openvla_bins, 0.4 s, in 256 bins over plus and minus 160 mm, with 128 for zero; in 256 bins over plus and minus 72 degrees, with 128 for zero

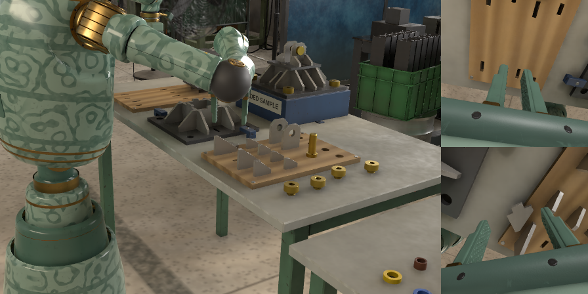R 24 -78 1542, -2 94 35, 98 9 -19, 72. L -246 -324 1966, -2 94 35, 54 31 -79, 20. Base. Camera 1376, 2 -94 -35

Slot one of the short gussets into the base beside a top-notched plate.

128 150 125 128 114 123 166 128 128 128 128 128 128 46 128 128 128
